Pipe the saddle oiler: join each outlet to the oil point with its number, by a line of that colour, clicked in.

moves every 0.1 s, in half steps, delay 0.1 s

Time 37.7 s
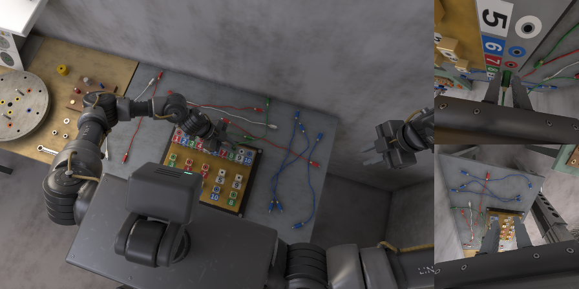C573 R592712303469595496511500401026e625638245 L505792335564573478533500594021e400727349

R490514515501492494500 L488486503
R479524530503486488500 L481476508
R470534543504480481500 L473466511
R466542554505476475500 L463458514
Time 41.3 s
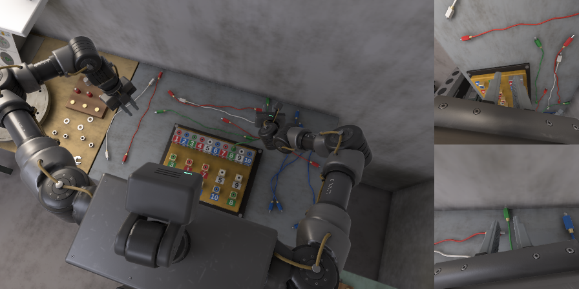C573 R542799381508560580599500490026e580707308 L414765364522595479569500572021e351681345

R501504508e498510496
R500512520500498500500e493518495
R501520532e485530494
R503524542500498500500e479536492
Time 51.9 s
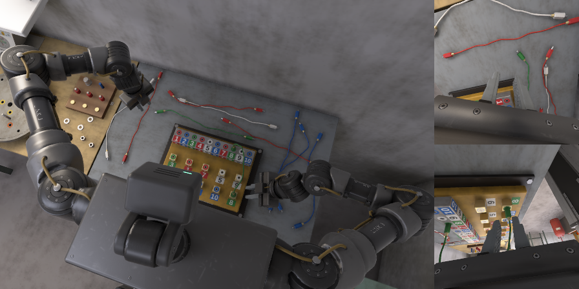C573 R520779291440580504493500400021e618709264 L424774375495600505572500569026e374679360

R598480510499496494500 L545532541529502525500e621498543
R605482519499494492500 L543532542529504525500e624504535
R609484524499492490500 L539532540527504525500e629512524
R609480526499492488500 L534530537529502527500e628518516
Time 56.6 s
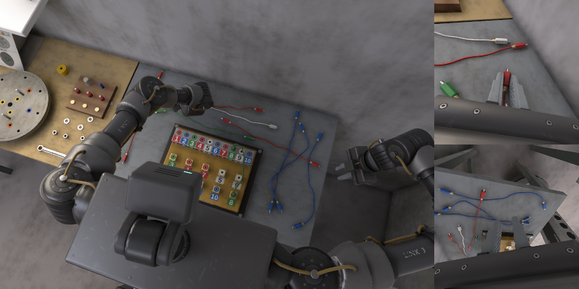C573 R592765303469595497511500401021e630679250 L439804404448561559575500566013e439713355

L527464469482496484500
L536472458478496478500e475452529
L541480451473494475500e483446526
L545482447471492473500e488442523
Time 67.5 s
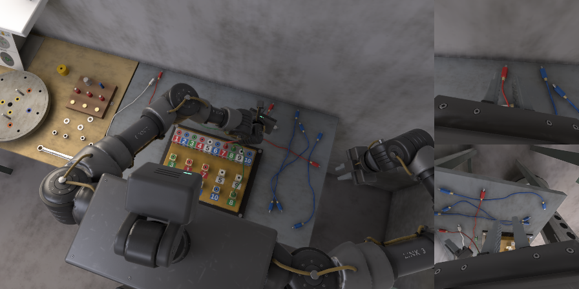C573 R592765303469595497511500401021e630679250 L541797376540560569586501450022e464711344

L500514500
hold
hold
hold
L505504508500500498504
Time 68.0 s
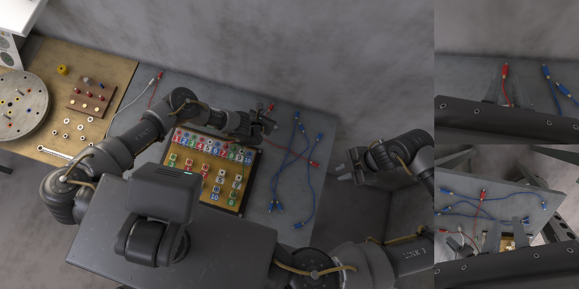C573 R592765303469595497511500401021e630679250 L541799376540560569586501449022e463713343

L510510517e501514490
L515518527e504528481
L516524533500498500500e509536471
L516526533e514538464
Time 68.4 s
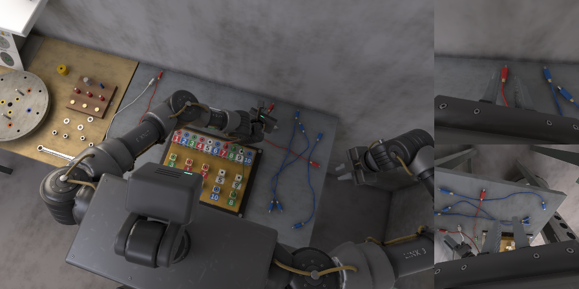C573 R592765303469595497511500401021e630680250 L543802381540560569586500450026e464717339

L515526527e516538458
L510528517e514534460
L505526508e512528464
L500520502e507522473
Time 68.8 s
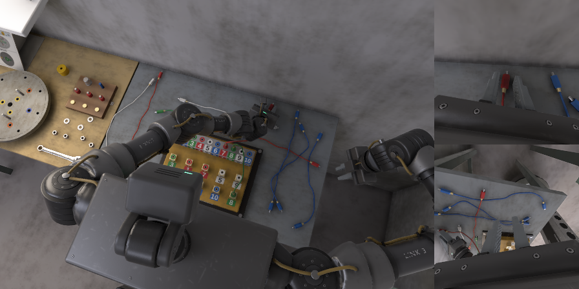C573 R592765303469595497511500401021e630680250 L546807385540560569587500450026e468724331

L500512500e504516479
L500506500502500500500e503510488
hold
hold
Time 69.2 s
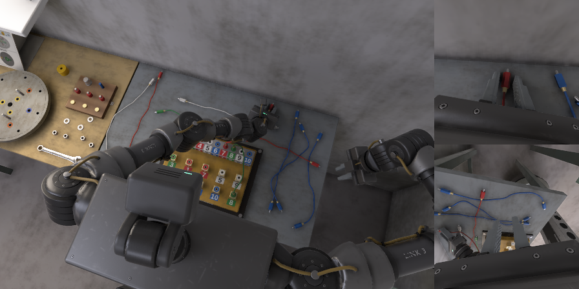C573 R592765303469595497511500401021e630680250 L546809386540559570587500450026e468726329

hold
L500504500498500500475
hold
hold
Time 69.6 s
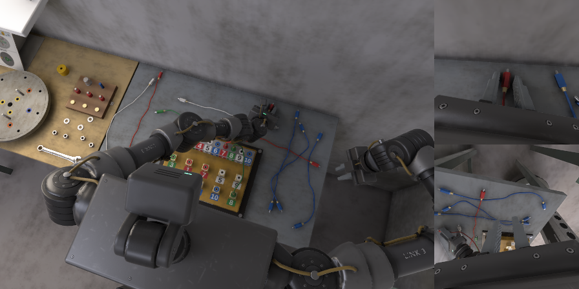C573 R592765303469595497511500401021e630679250 L546809386540560570587500450025e468726329

hold
hold
hold
hold
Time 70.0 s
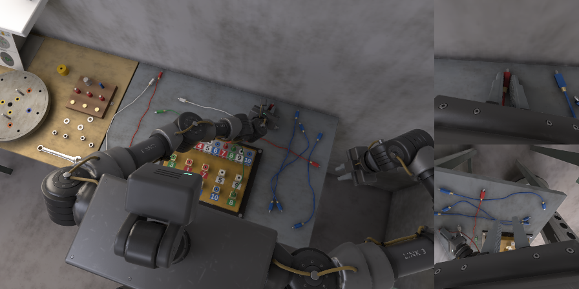C573 R592765303469595497511500401021e630680250 L546809386540560570587500450013e468726329

hold
L500496500
L498486500
L492468501498500502500
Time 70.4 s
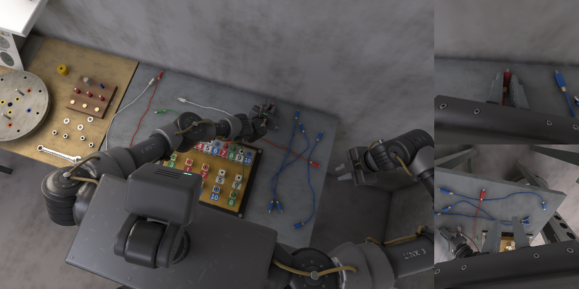C573 R592765303469595497511500401021e630680250 L546809386540560569587500450013e467725331

L483454496494498503500
L463446490489498507500e440462575
L442444482481496510500
L421446478473496513500
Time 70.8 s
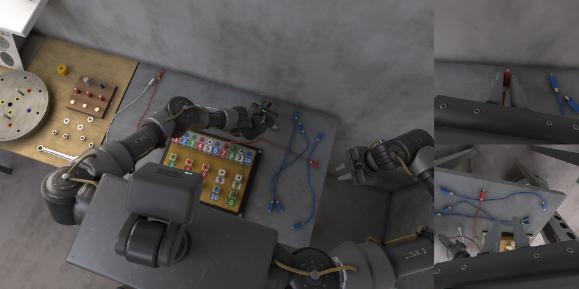C573 R592765303469595497511500401021e630680250 L541800384537565566587501451013e456718345

L409446476469496515500
L402448472468496518500
L402450472468494518500
L409456480470490517500
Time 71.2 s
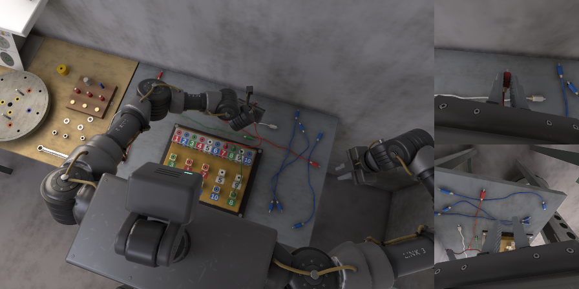C573 R592765303469595497511500401021e630680250 L522789378528581552589499454013e439717353

L418462487470486517500e484474518
L433474497471480515500e502456522
L446482506473474513500e510450521
L455488511475470509500e512452519
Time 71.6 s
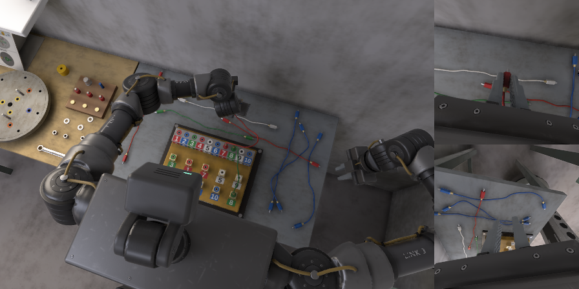C573 R592765303469595497511500401021e630679250 L506781377513593535594500466013e437710357

L460490516477468507500e512448519
L460490518477466507500e508446519
L464490518476466505500e506446517
L464490518478466502500e498456514
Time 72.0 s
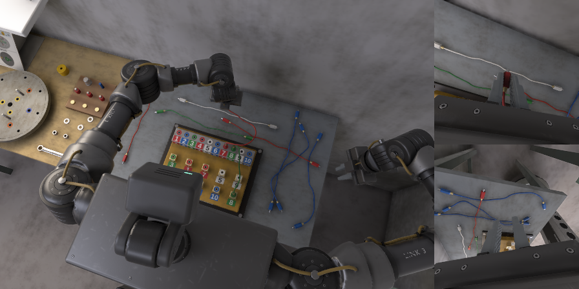C573 R592765303469595497511500401021e630680250 L499780380503597523599500486013e438699361

L464490518478466500500e494456515
L464490518478468498500e492458515
L464490518478468498500e491462513
L465492512477468496500e485470512
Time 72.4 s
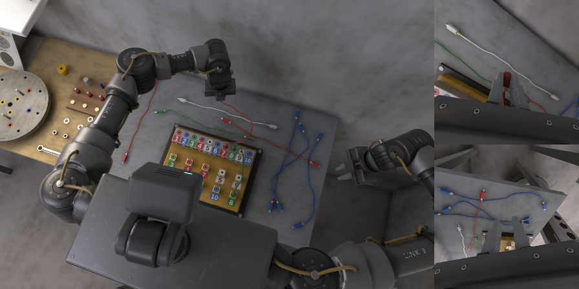C573 R592765303469595497511500401021e630680250 L491778383500600507599500510013e436691364

L466494502477468494500e477474513
L470496479477468494500e463482510
L473500453477468492500e449488512
L474504424477470490500e431504510
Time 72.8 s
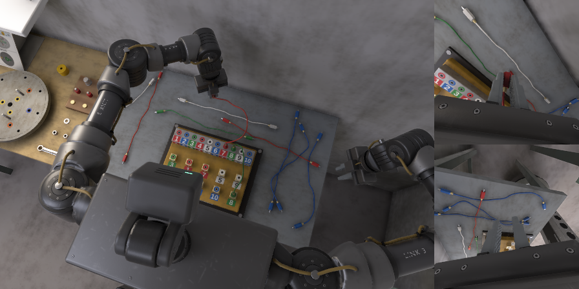C573 R592765303469595497511500401021e630680250 L485777382504600491594500533013e429687366

L476506404475470489500e418518505
L477508396474470487500
L477510396476470486500
L479510398478470484500
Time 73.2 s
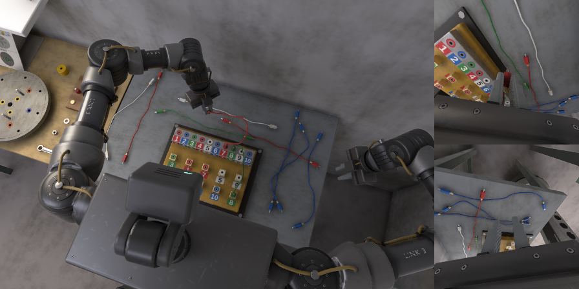C573 R592765303469595497511500401021e630679250 L480778362515596477585500553012e411693366

L481508397478470484500
L479508396478470482500
L479508396480470480500
L481510401484472480500
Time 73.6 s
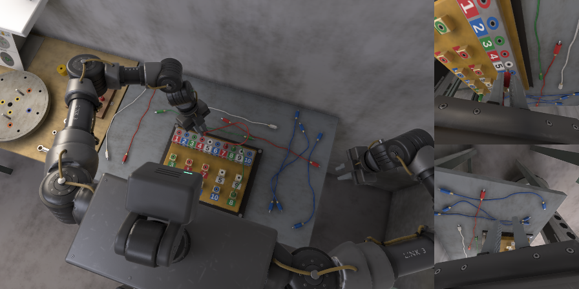C573 R592765303469595497511500401021e630679250 L476780341532589468571500570012e392704360

L484512405484474482500
L494518422488478485500
L506524441493484489500
L516528460495492492500
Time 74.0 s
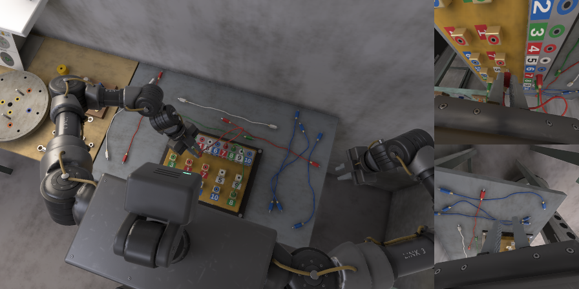C573 R592765303469595497511500401021e630679250 L474784322549581467557499582012e380714351

L520530476
L517526488
L511516493
L506508495
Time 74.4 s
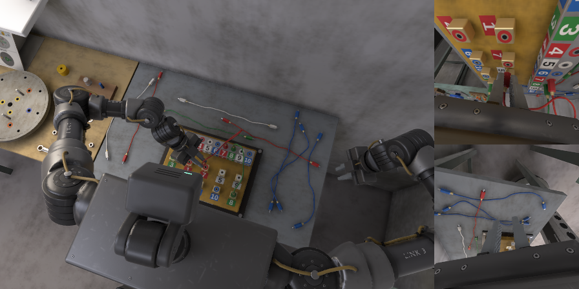C573 R592765303469595497511500401021e630679250 L477789319550580466556500583012e383719349

hold
hold
hold
L498502500
L498506500
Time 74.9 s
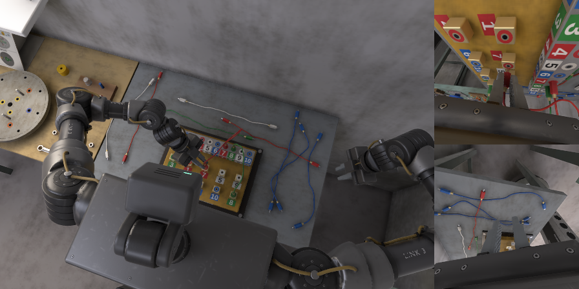C573 R592765303469595497511500401021e630679250 L477789318550580467556499583012e383720349

L498510500
L500512500
L500514500
L500516500
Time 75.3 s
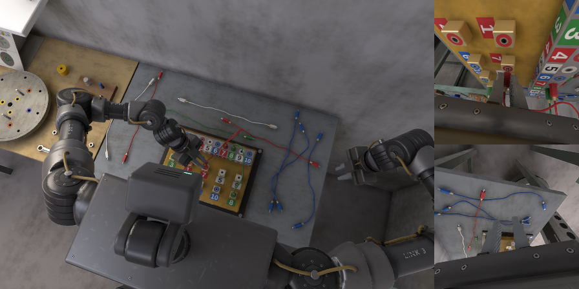C573 R592765303469595497511500401021e630679250 L477791318550580466556500583012e383721348

L498514500
hold
hold
L500512500
